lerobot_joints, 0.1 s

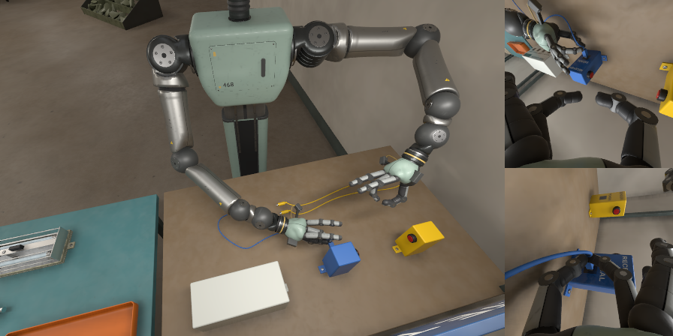R joints 28 6 -54 70 -24 2 22, 557 228 877, 34 91 -24, 9 23 97, 0, tips 0 -11 145, 23 92 137, 0 6 147, -23 92 138. L joints 49 91 -61 111 -40 18 20, 515 372 1027, 44 -54 -72, 22 84 -50, 18, tips 0 19 129, 23 -103 129, 0 -17 131, -23 -103 129. Torso joints 798. Base. Camera 833 -24 1643, -63 3 -78, 9 99 -4
{"right_j1.pos": 28.1, "right_j2.pos": 6.0, "right_j3.pos": -54.1, "right_j4.pos": 70.1, "right_j5.pos": -24.0, "right_j6.pos": 2.3, "right_j7.pos": 21.5, "right_grip.pos": 0, "right_thumb_x.pos": 0.0, "right_thumb_y.pos": -10.8, "right_thumb_z.pos": 145.2, "right_index_x.pos": 23.0, "right_index_y.pos": 91.7, "right_index_z.pos": 137.1, "right_middle_x.pos": 0.0, "right_middle_y.pos": 6.4, "right_middle_z.pos": 147.5, "right_ring_x.pos": -23.0, "right_ring_y.pos": 91.6, "right_ring_z.pos": 137.6, "left_j1.pos": 49.3, "left_j2.pos": 90.8, "left_j3.pos": -60.5, "left_j4.pos": 110.8, "left_j5.pos": -40.3, "left_j6.pos": 18.5, "left_j7.pos": 19.7, "left_grip.pos": 14, "left_thumb_x.pos": 0.0, "left_thumb_y.pos": 18.5, "left_thumb_z.pos": 128.9, "left_index_x.pos": 23.0, "left_index_y.pos": -102.5, "left_index_z.pos": 128.9, "left_middle_x.pos": 0.0, "left_middle_y.pos": -16.8, "left_middle_z.pos": 130.5, "left_ring_x.pos": -23.0, "left_ring_y.pos": -102.5, "left_ring_z.pos": 128.9, "t1.pos": 797.6, "forward.pos": 0.0, "left.pos": 0.0, "turn_left.pos": 0.0}

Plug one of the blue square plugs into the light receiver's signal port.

{"right_j1.pos": 28.7, "right_j2.pos": 6.2, "right_j3.pos": -54.7, "right_j4.pos": 70.9, "right_j5.pos": -23.3, "right_j6.pos": -0.3, "right_j7.pos": 20.6, "right_grip.pos": 0, "right_thumb_x.pos": 0.0, "right_thumb_y.pos": -4.2, "right_thumb_z.pos": 142.4, "right_index_x.pos": 23.0, "right_index_y.pos": 91.7, "right_index_z.pos": 137.0, "right_middle_x.pos": 0.0, "right_middle_y.pos": -3.8, "right_middle_z.pos": 143.1, "right_ring_x.pos": -23.0, "right_ring_y.pos": 91.7, "right_ring_z.pos": 137.5, "left_j1.pos": 49.3, "left_j2.pos": 90.7, "left_j3.pos": -60.5, "left_j4.pos": 110.6, "left_j5.pos": -40.4, "left_j6.pos": 18.5, "left_j7.pos": 19.7, "left_grip.pos": 14, "left_thumb_x.pos": 0.0, "left_thumb_y.pos": 18.9, "left_thumb_z.pos": 128.5, "left_index_x.pos": 23.0, "left_index_y.pos": -102.5, "left_index_z.pos": 128.6, "left_middle_x.pos": 0.0, "left_middle_y.pos": -16.8, "left_middle_z.pos": 130.2, "left_ring_x.pos": -23.0, "left_ring_y.pos": -102.5, "left_ring_z.pos": 128.6, "t1.pos": 797.5, "forward.pos": -0.1, "left.pos": 0.1, "turn_left.pos": 0.0}
